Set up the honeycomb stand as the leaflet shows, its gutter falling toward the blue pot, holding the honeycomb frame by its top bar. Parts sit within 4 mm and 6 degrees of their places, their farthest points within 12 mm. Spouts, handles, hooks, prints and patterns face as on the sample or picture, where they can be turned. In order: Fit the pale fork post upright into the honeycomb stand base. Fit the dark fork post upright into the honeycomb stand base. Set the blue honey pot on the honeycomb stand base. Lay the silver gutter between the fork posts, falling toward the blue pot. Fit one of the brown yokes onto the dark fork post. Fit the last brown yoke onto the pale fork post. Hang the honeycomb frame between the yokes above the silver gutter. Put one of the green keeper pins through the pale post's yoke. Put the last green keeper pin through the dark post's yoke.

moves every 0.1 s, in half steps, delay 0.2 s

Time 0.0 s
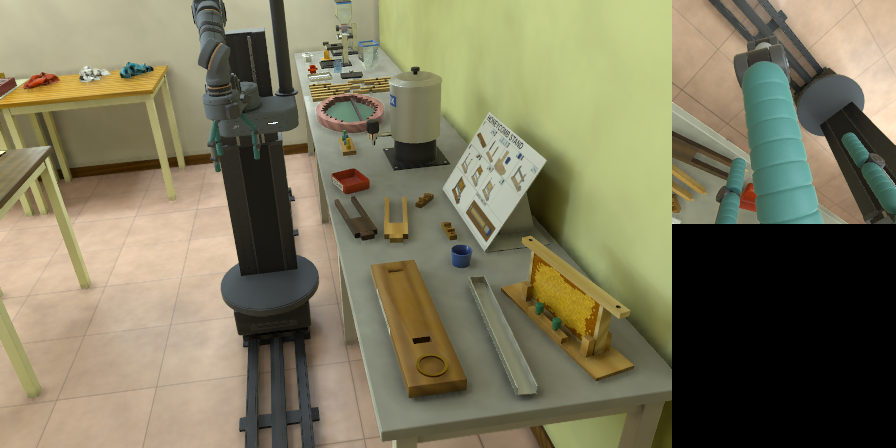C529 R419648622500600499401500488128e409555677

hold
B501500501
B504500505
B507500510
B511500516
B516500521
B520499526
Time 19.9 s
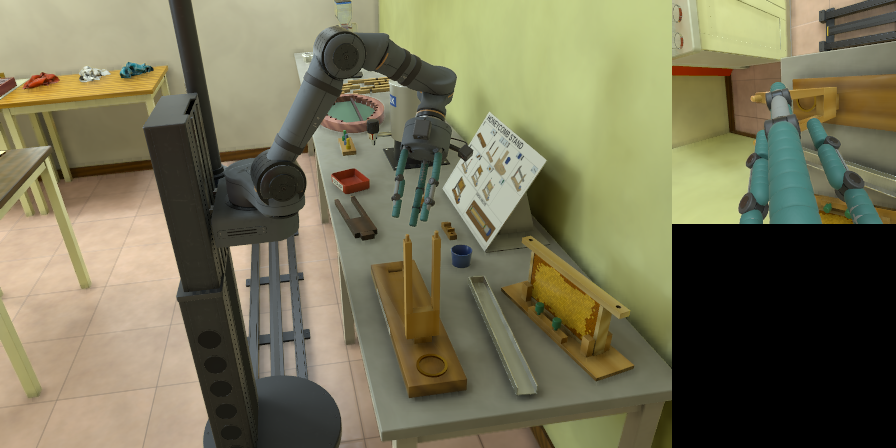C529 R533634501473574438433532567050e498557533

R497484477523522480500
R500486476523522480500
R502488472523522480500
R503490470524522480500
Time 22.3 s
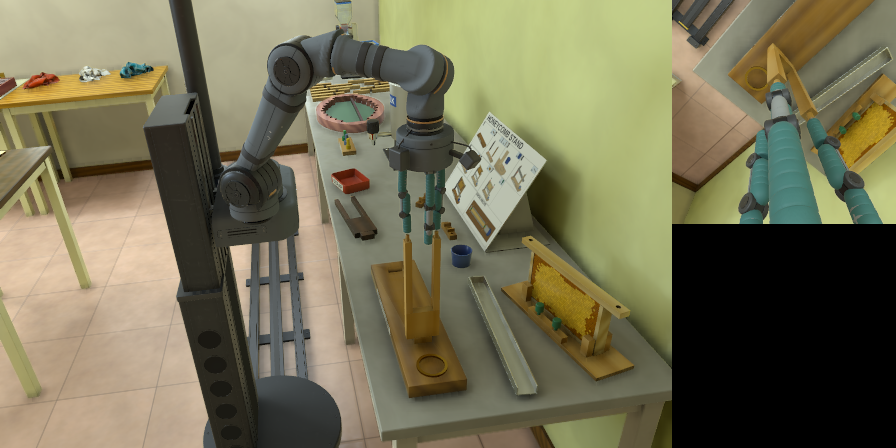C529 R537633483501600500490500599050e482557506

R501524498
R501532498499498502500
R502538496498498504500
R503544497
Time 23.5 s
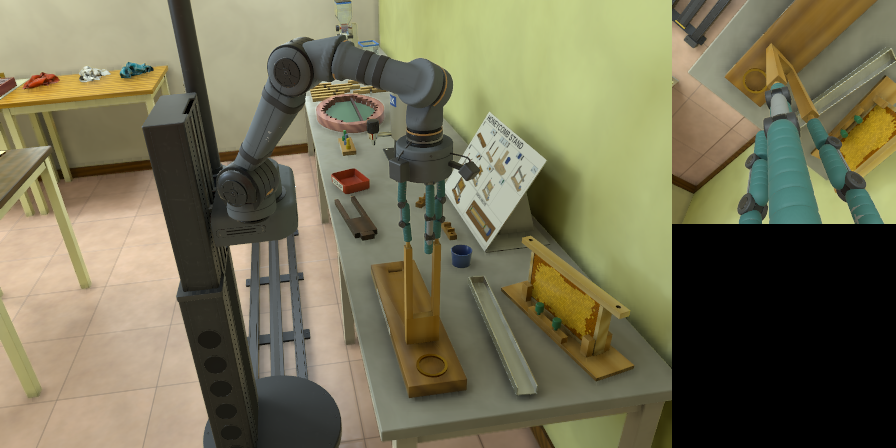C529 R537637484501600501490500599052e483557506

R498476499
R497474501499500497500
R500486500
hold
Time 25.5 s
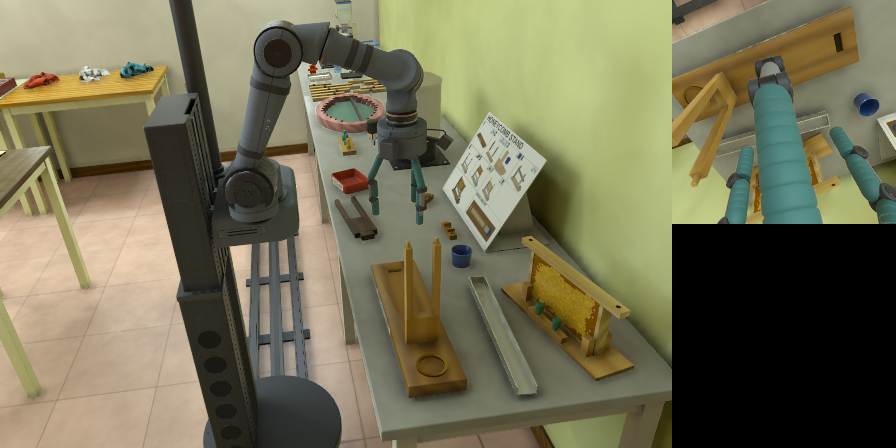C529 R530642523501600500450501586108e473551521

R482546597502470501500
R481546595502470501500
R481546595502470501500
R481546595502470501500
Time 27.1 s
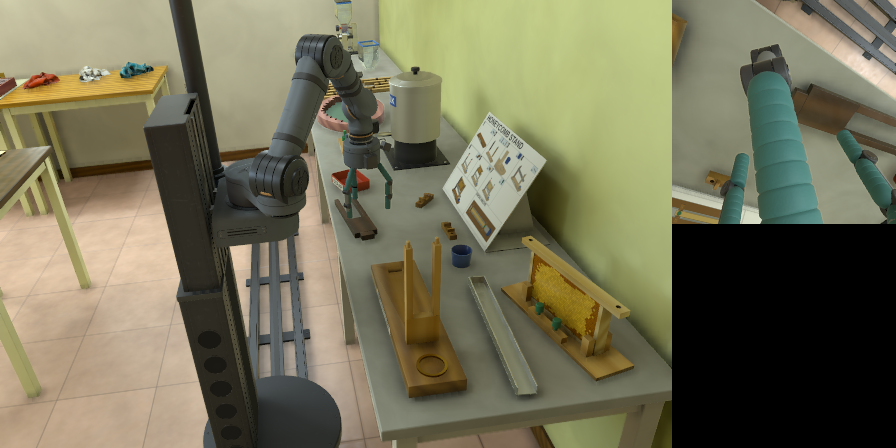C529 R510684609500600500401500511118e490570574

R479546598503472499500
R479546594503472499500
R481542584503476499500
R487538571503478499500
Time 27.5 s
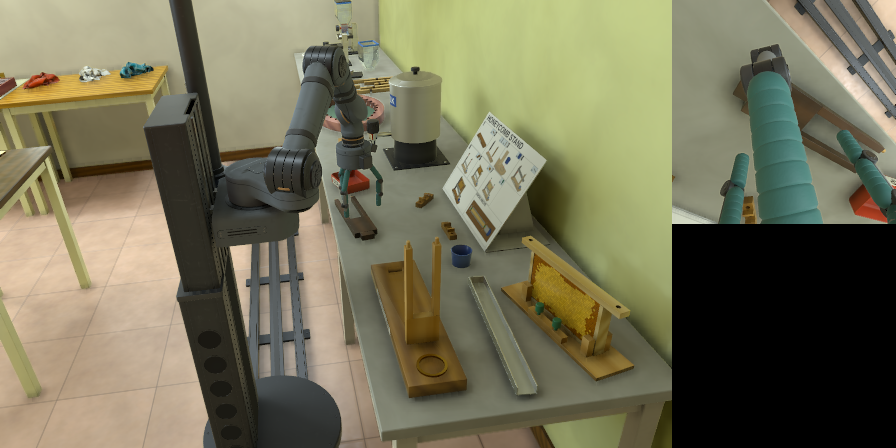C529 R505694630500600500400500490118e491580592

R491526549503484499500
R496516529502490501500
R500508513
hold
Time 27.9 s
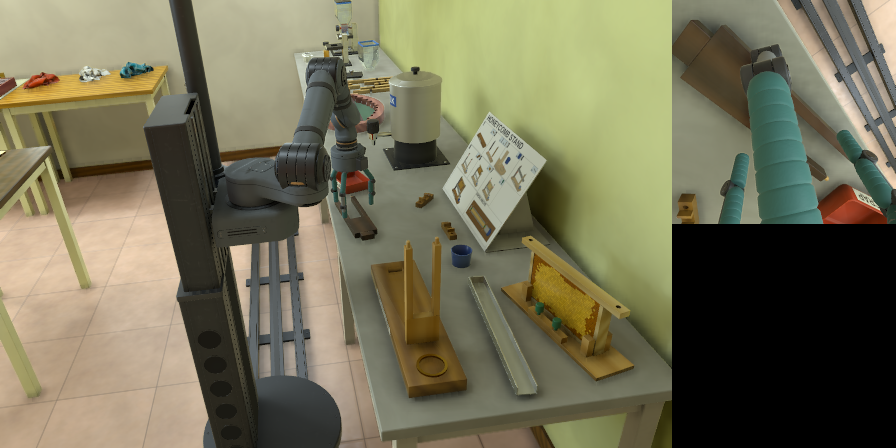C529 R501700642500600499403500476118e491587600

R502500501503500499500
R500498500
hold
Re498504495
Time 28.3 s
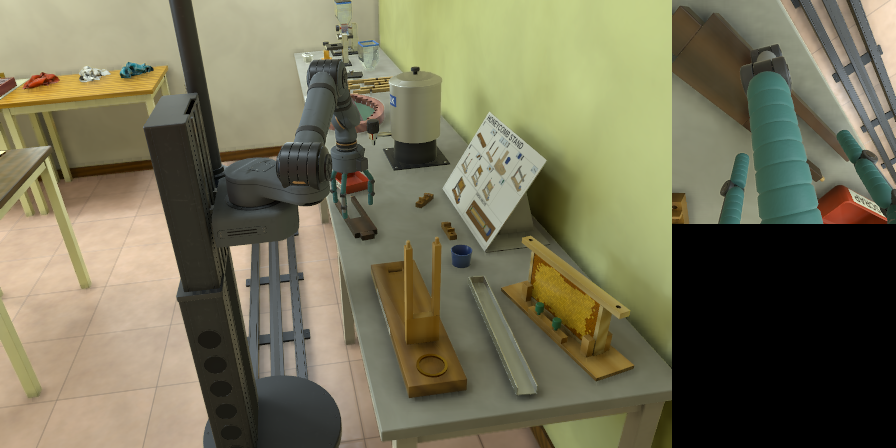C529 R501702644500600500403500475118e492588601

R500506500
R500512500
R502524501
R502532501503500499500
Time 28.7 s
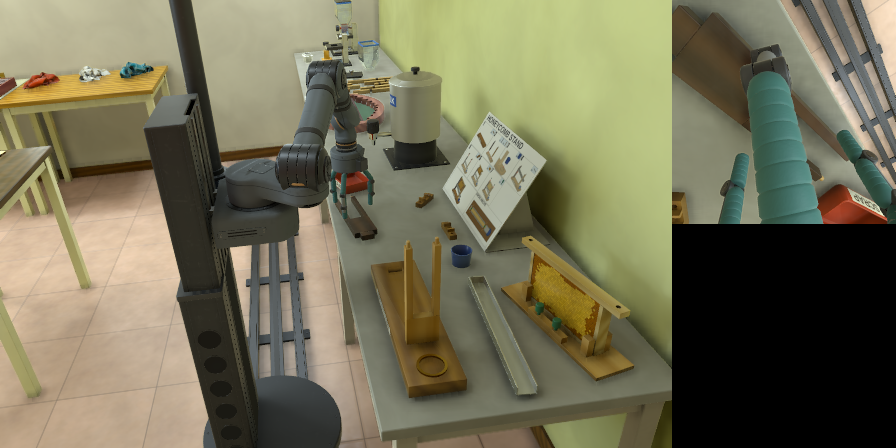C529 R501702644500600501403500475118e491589601

R500532500
R498526499
R500518500
R499510502500500500474
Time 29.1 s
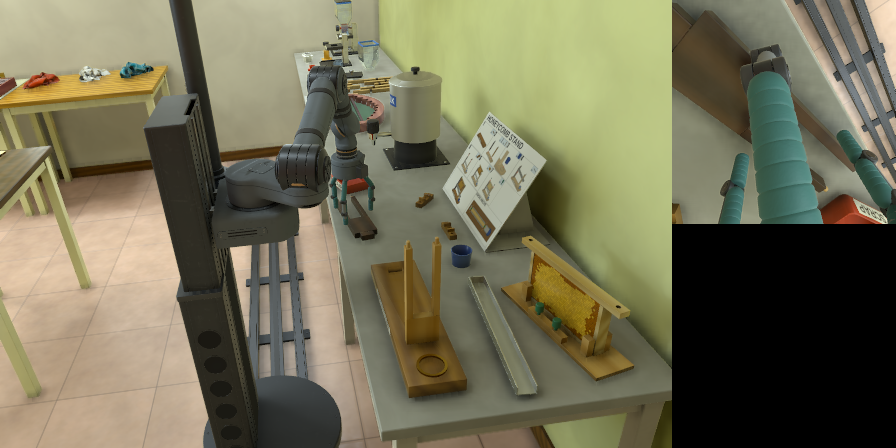C529 R501708644500600502403501475118e492593603

R500506500
R500504500
hold
hold
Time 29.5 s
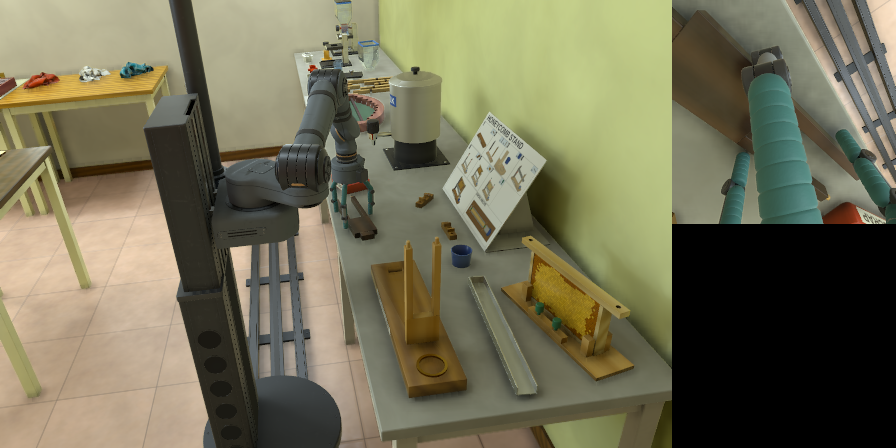C529 R501711644500600502403501475109e492594603

R500502500
hold
hold
hold
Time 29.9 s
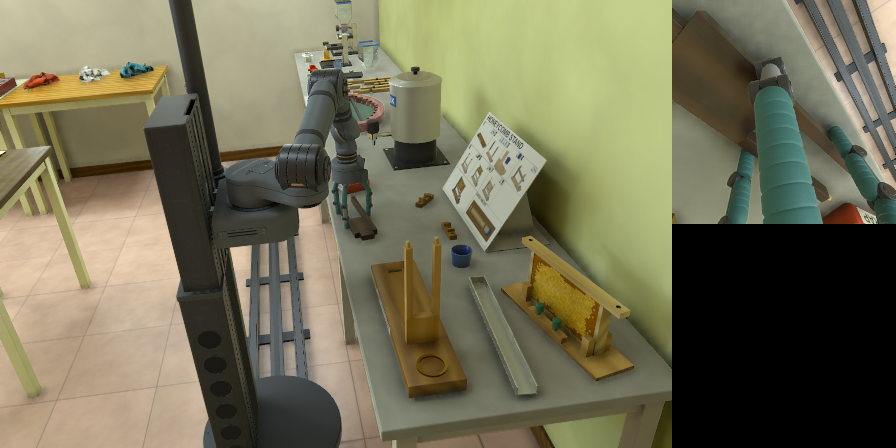C529 R501711644500600502403501475100e492594603

R500494500
R500484500
R501472498498498504500
R500462496497494505500
R501458489497488512500
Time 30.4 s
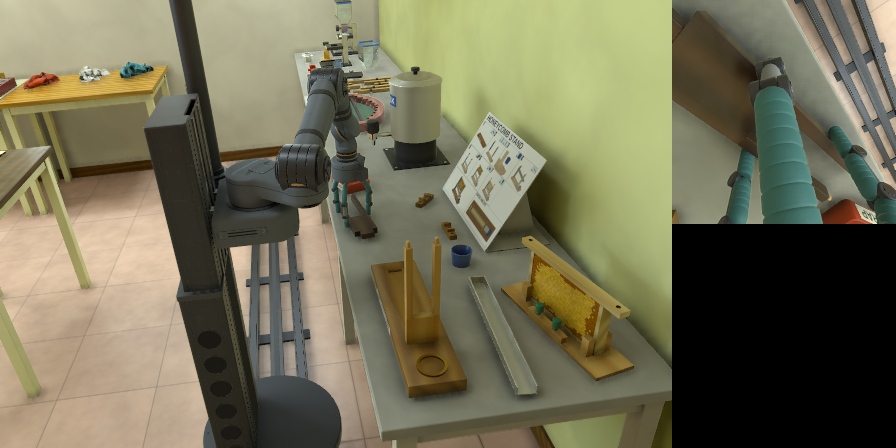C529 R501709644500600502403500474100e492593603

R502462481496482518500
R504468471495476524500
R505472465495474526500
R506472459495474526500
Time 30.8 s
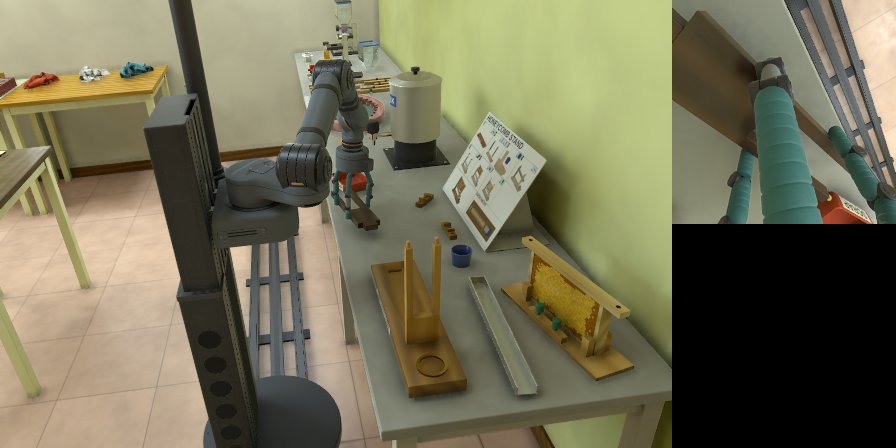C529 R502700640487599498408488462100e497587600

R508472453495472526500
R510472450494472528500
R510472450494474528500
R510472450495474526500
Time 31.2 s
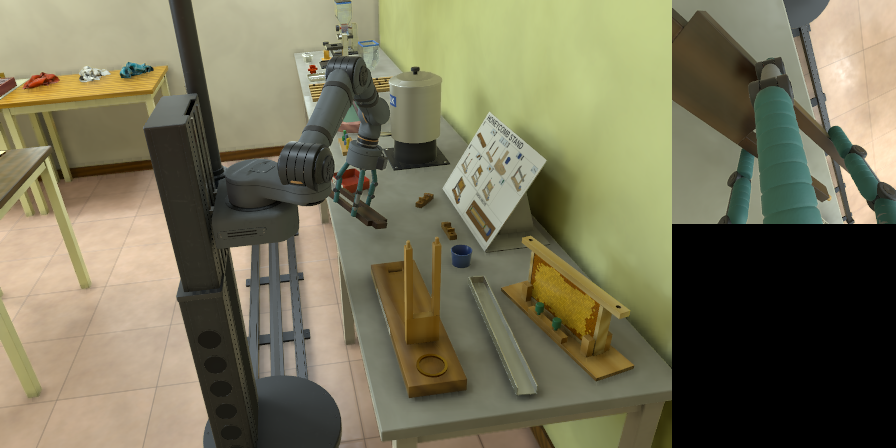C529 R504694631469595490422469445100e507586597

R510474450495472526500
R512474450495472526500
R515474449495472526500
R513474449493472525500
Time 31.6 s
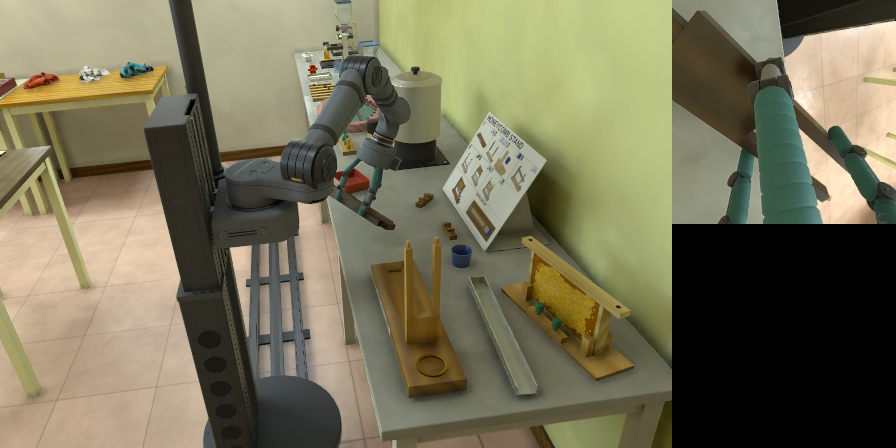C529 R506689621456587481440455434100e513586597

R513472449493472525500
R514472451494472528500
R513474453494472528500
R513476453495472526500
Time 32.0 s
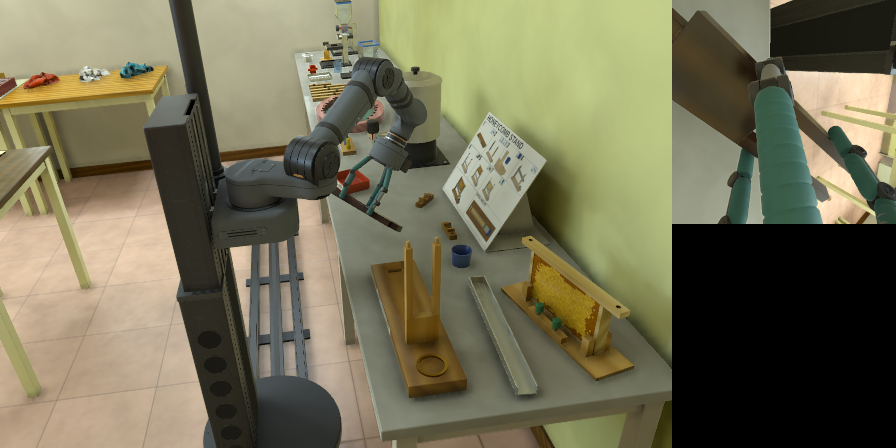C529 R509682609444575466468442425100e523589599

R513476453493472525500
R513476453493472525500
R516476457495472526500
R516476457494472528500
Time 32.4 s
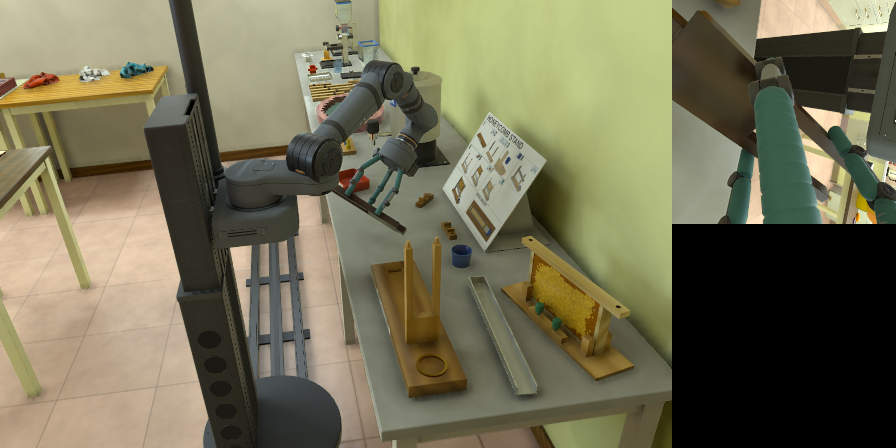C529 R512677599439562451496435424100e528592603

R516476457494472528500
R515478458495472526500
R515478458495470526500
R516478461495470526500
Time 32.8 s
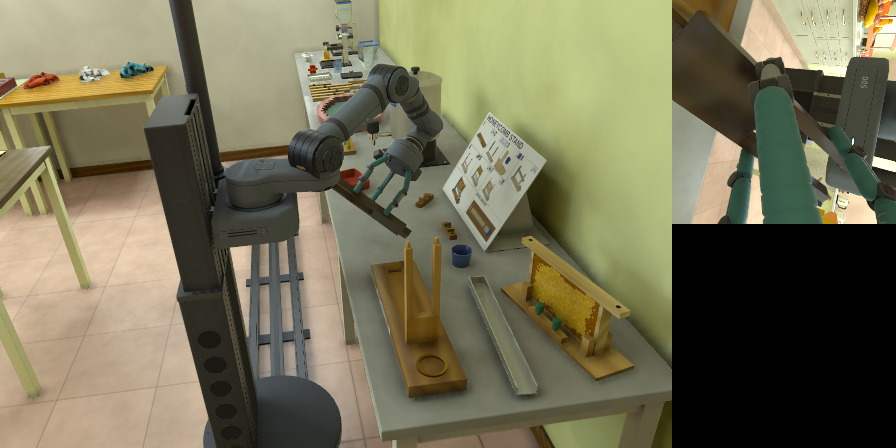C529 R516672589439547436525435428100e531596607

R516480461493472525500
R516482461493472525500
R517482464495472526500
R517482464494472528500
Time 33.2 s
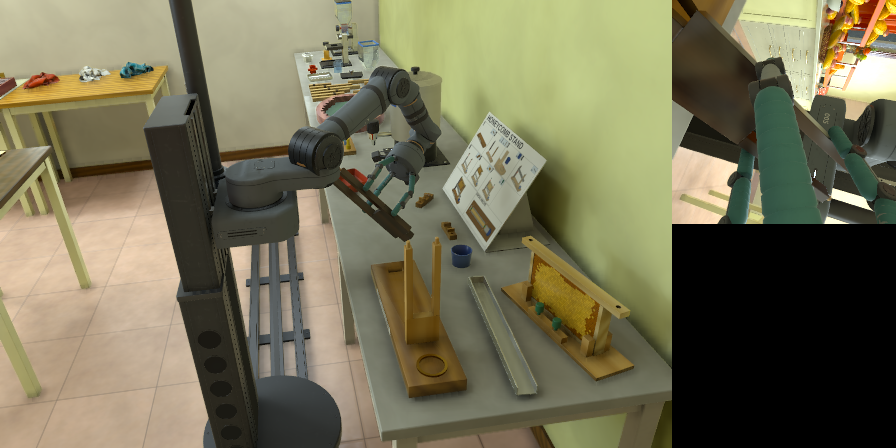C529 R519668581447533422551439439100e532598611

R516484466495472526500
R516486466495472526500
R517488468495472526500
R517490468495474526500
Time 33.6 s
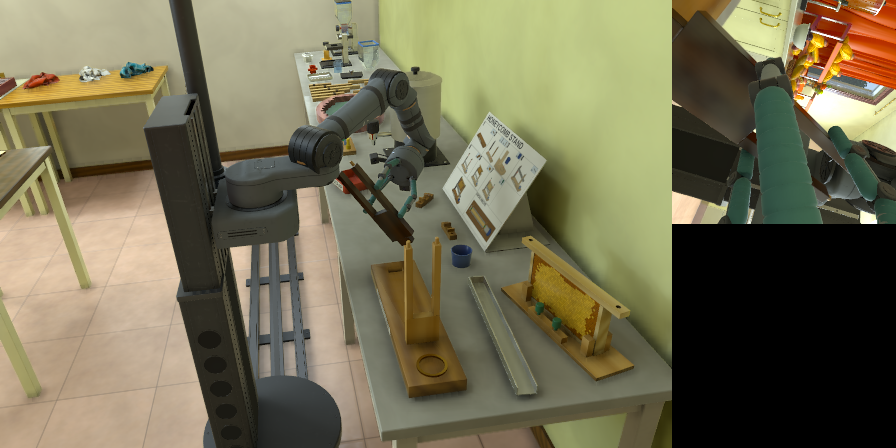C529 R523664573459520411573450454100e531600615

R517492468495474526500
R518494471496472527500
R517496473496472527500
R516498474495472526500
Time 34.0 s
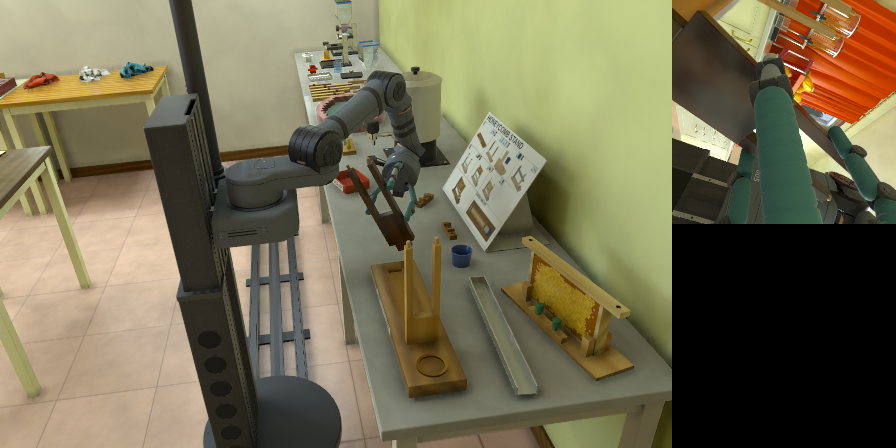C529 R526663567472511405588463470100e529602617

R514502474495474526500
R513506477495474526500e477514507
R511512481496474527500e475518511
R509518484498476523500
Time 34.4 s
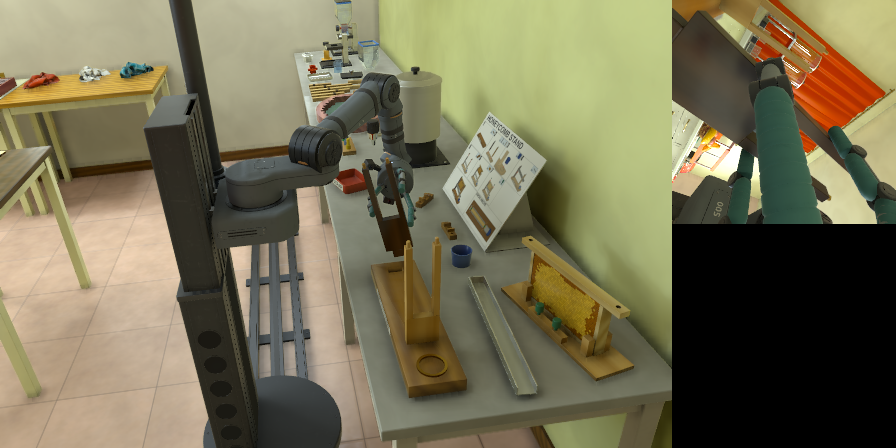C529 R530663561494502400598483494100e525605621

R509520491498482519500
R506516496498488514500
R503514497498492508500
R501510498
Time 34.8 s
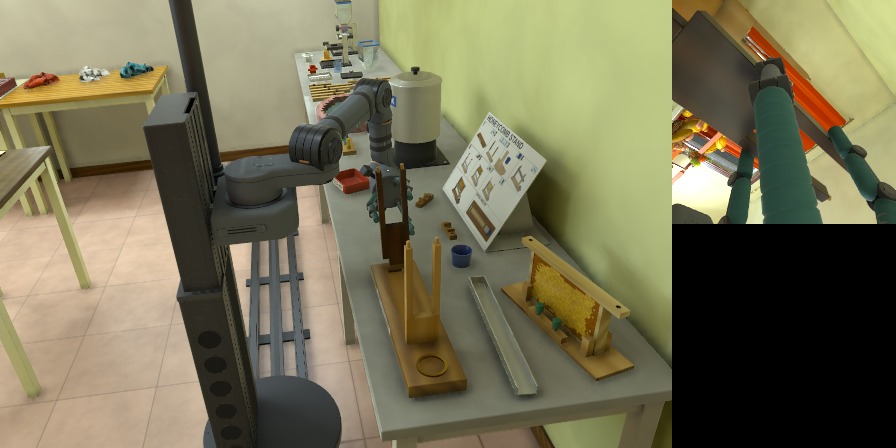C529 R532667558508500400600498508100e521609624

R498504499499498502500
hold
R500500500500500500500
hold
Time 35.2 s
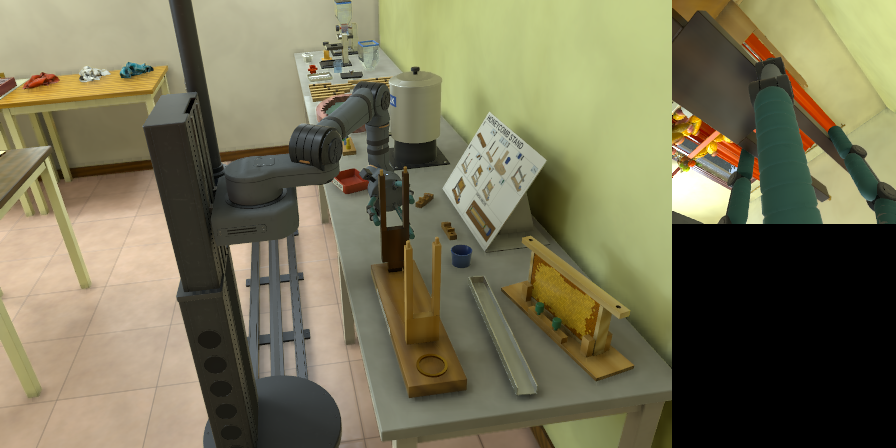C529 R532669558511500401599500511100e520610625

hold
R500502500
R500504500
R499508502500502500500
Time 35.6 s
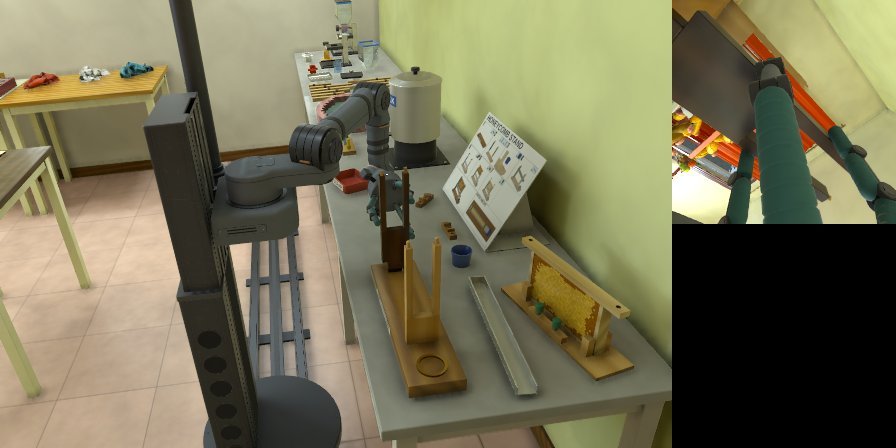C529 R532669558510500401599500510100e520610625

R499510502
R502510501
R500510500
R500514500
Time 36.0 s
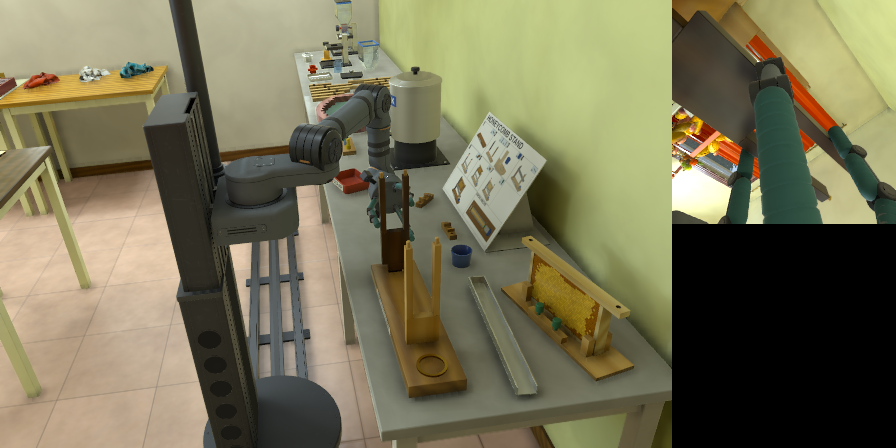C529 R532671558509500400600500509100e521612625

R500518500
R502522501
R504528500
R504530500505500503500
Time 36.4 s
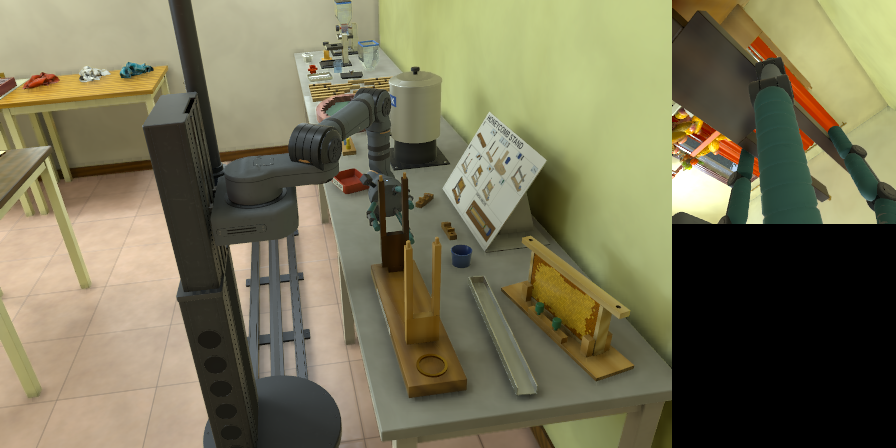C529 R531673558509499400600499509100e521615625

R506528501
R505524503
R505520503506500501500
hold
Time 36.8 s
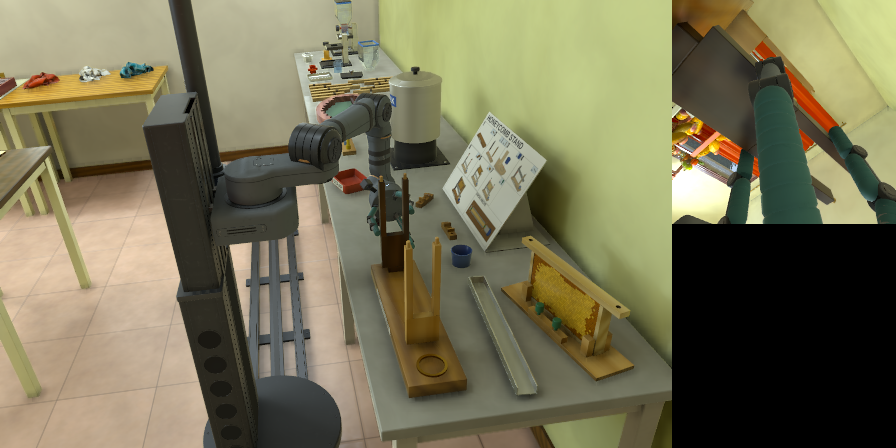C529 R532677558509499400600500509101e521619625

hold
hold
R504506502503500499500
R502502501502500501517
R502502501500500500500
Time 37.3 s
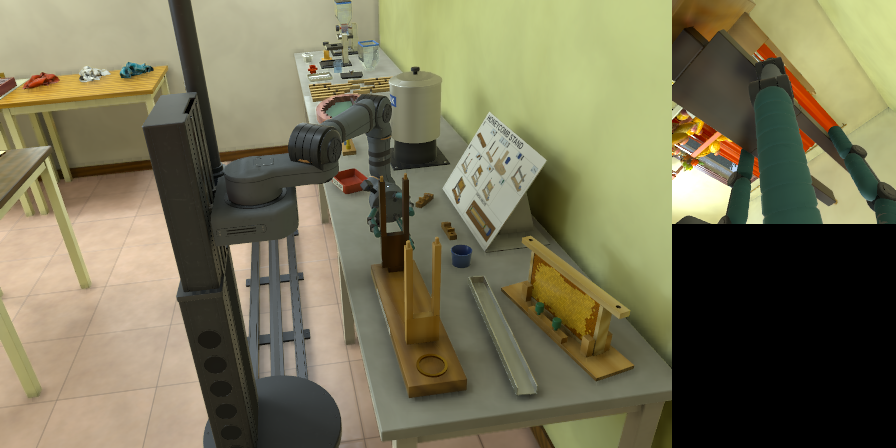C529 R532677558509499400600500509100e521619625

hold
hold
R500498500
hold
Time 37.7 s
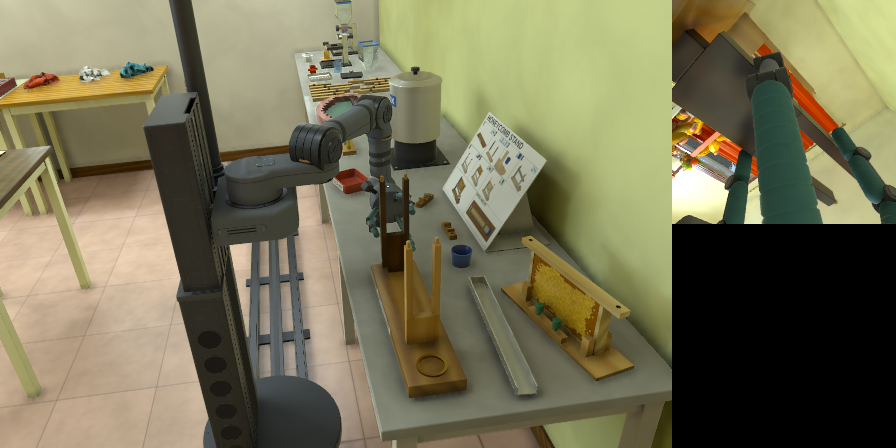C529 R532677558509499400600500509111e521620626

hold
hold
R498498508
R499494517
R497490531503500499500
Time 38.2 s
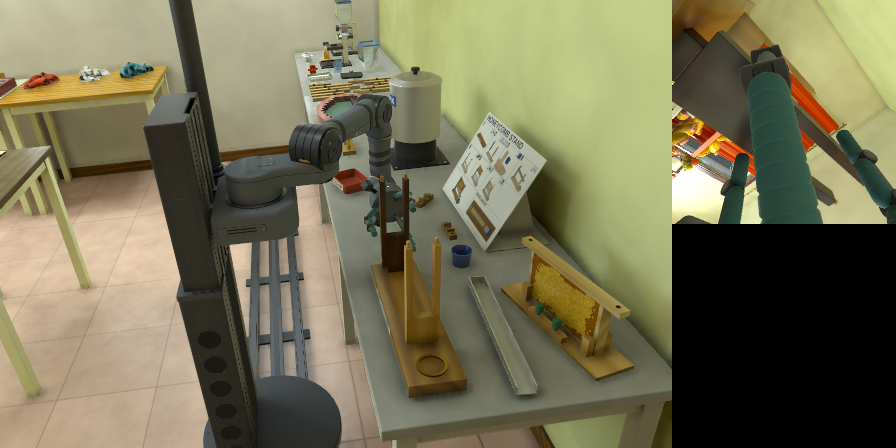C529 R532677558509499400600500509117e521619625

R494482541503502497500
R492474545507506494500
R490466541511512490460
R490458531518518484460
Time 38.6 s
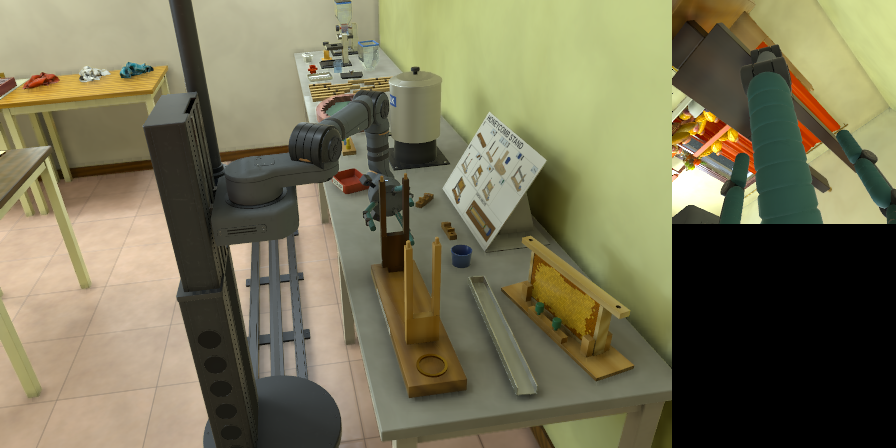C529 R531675564509501400600499509117e519616628

R488450521522520481460
R487448509522522481460
R489446506522522481460
R492448503523522480460
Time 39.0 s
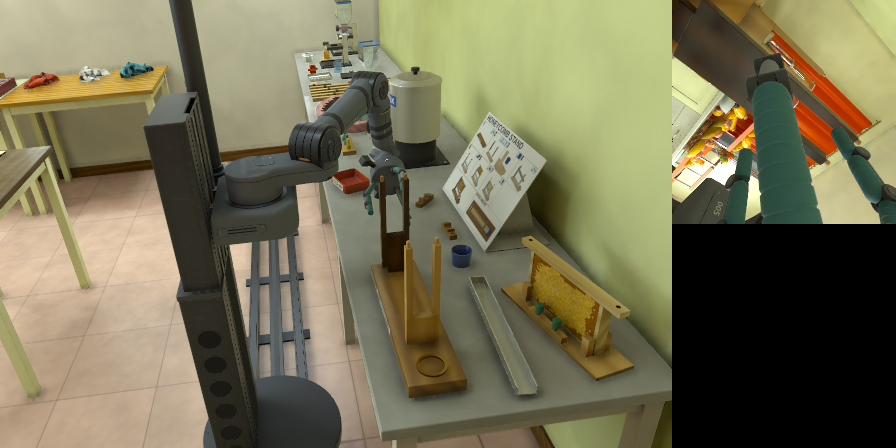C529 R529666572498514401599489496102e519601626

R493450501523522480466
R491454500520522481500
R496456500522524481500
R497458501522524481500
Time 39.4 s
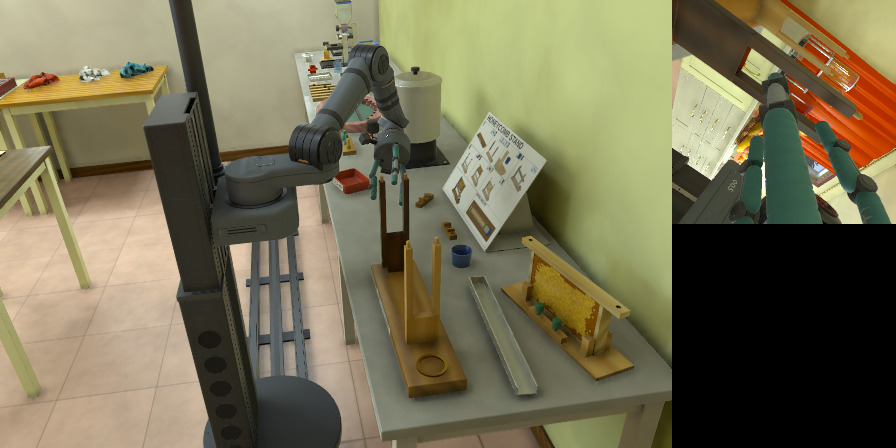C529 R527655573486533407595477477066e519582614

R497460497522522481500
R497464497522522481500
R499466497522522481500
R501468498523522480500
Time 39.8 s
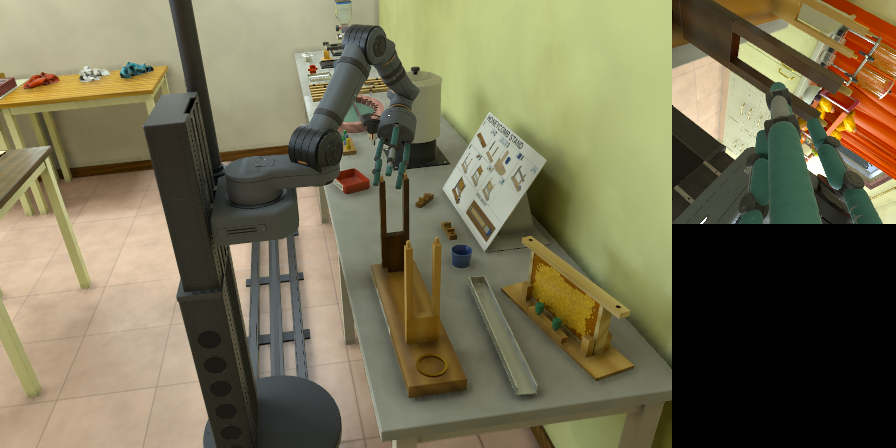C529 R526644573476554419584469455050e515565596

R502470496523522480500
R501472494522522481500
R503474495522522481500
R503478493522522481500
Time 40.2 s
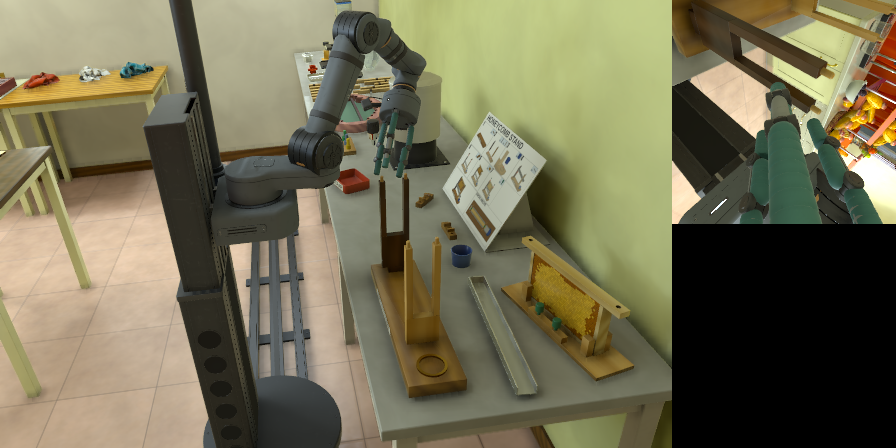C529 R526638572473569433572467438050e510558585

R502480492522522481500
R501480489523522480500e464482430
R503482488524522480500
R503484484524520480500
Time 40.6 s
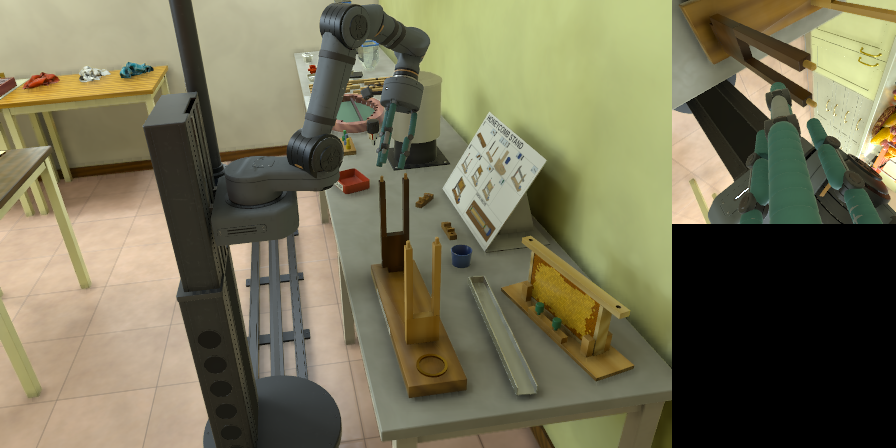C529 R527632571475584452553471421050e501551567

R503486484522520481500
R500488485523522480500
R502490481524522480500
R501492478524522480500
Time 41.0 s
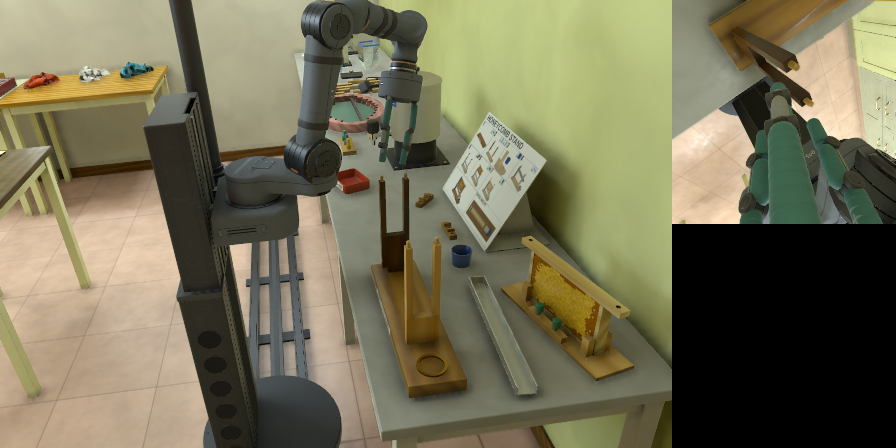C529 R528629568481593470538479410050e494548557

R501496478524522482500
R501500483521518483500
R501502487518516484500
R500502491514512489500
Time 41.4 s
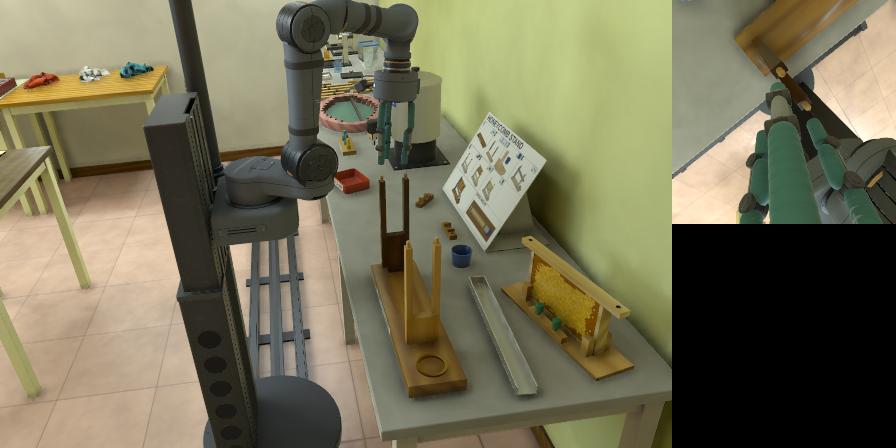C529 R528627563492599490520491402050e482546544

R500502496507506494500
R500502500503504497500
hold
hold
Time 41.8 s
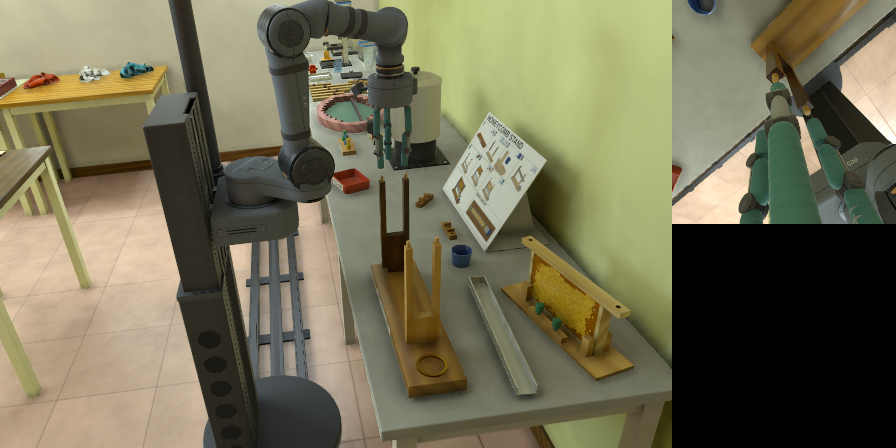C529 R528628561500600501511501401050e473547538

hold
R500504500
R500510500
R501516498
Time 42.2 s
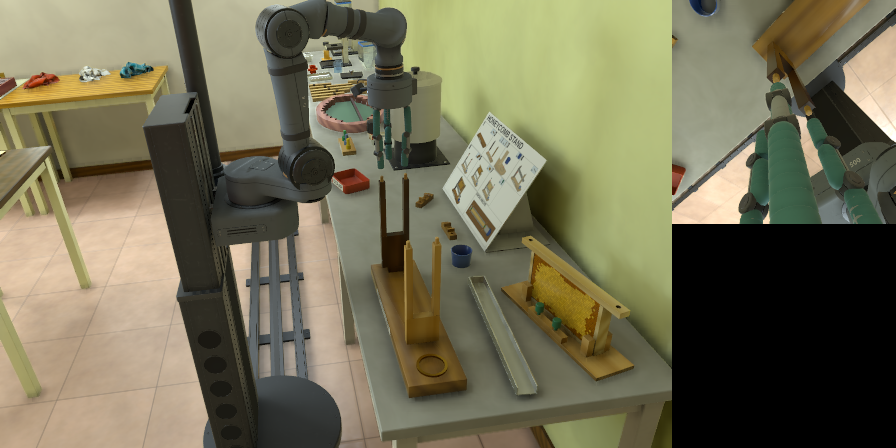C529 R528628561501600501510501401050e473547538

R503518499
R502518501
R500516500
R500514500
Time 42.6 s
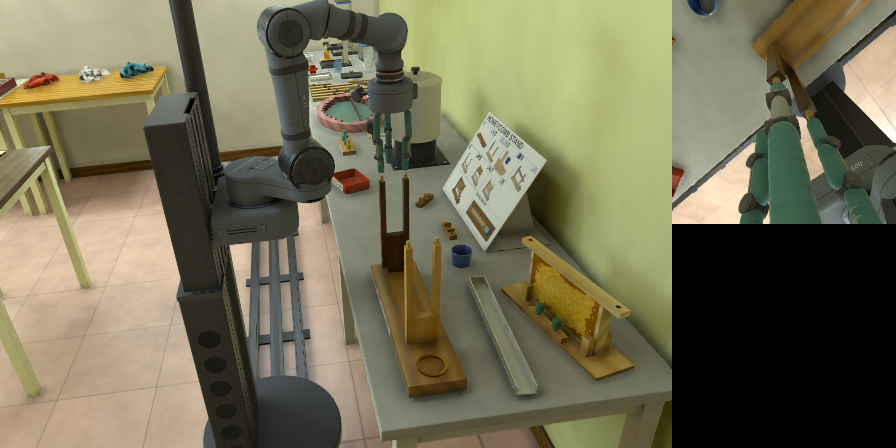C529 R528631561501600501510501401050e474547539

R500516500499500502500
R500522500
R500528500501500503500
R498532499
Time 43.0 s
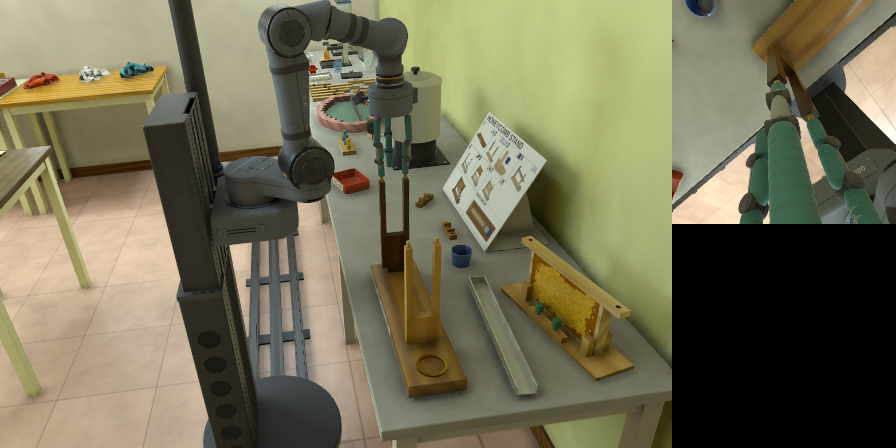C529 R528633561501600500510500401051e475546539

R498536499503500503500
R500538500
R500538500
R498534499505500504500
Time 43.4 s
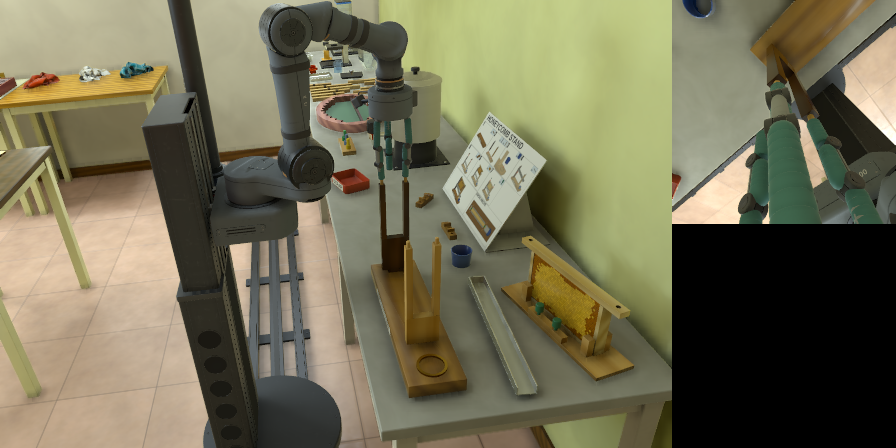C529 R528636561501600500510500401052e476546540

R498530499
R498522499
R498512499503500503500
R498496499501500503500
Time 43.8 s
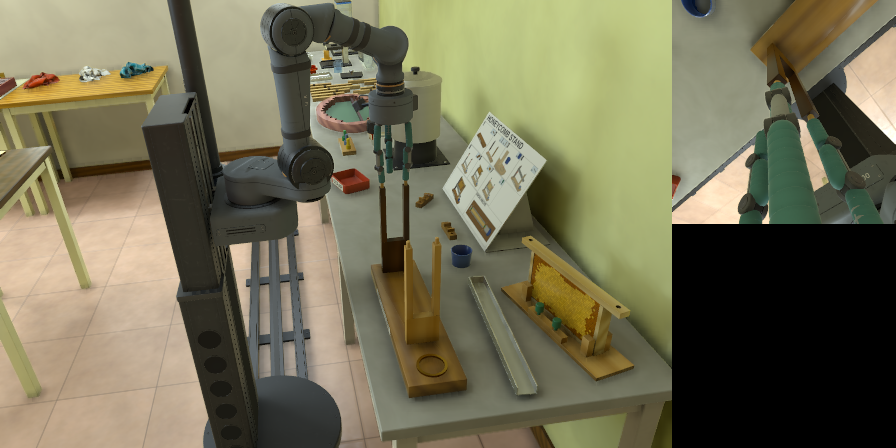C529 R528637561501600501510500401052e476546540

R498480499502498501500
R500472500
R500476500500500500500
hold
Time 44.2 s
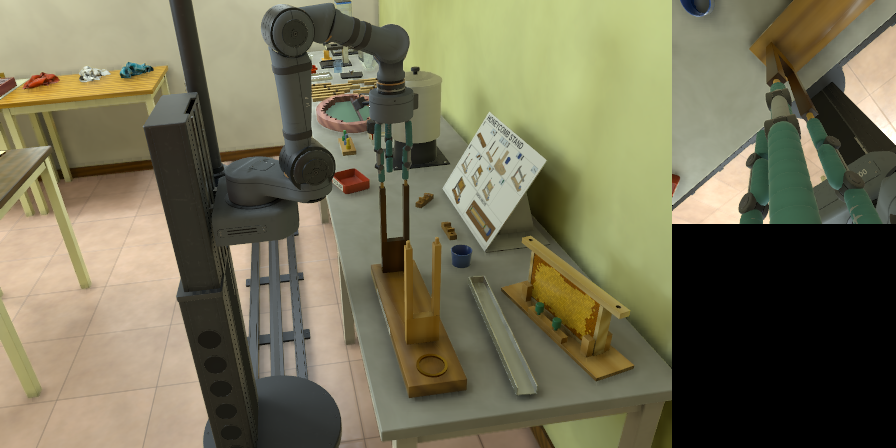C529 R528634561500600501511501401050e475547539

hold
hold
hold
R500502500
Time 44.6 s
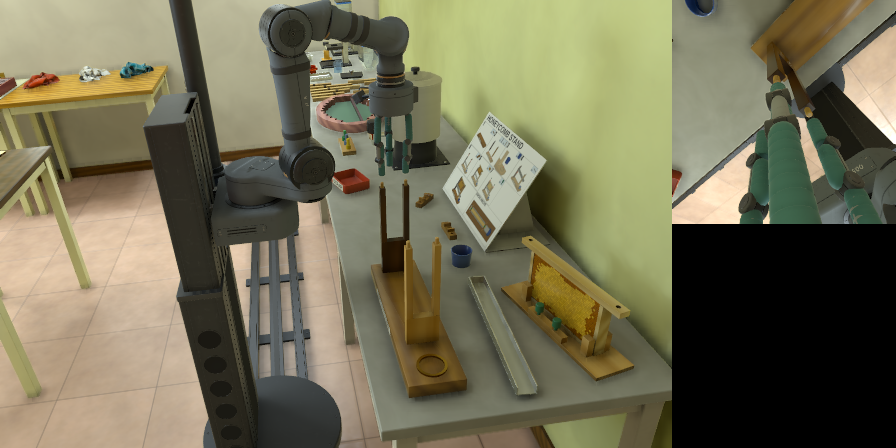C529 R528632561500600501511501401050e475547539

R500506500
R500512500
R500516500
R500516500502500501500
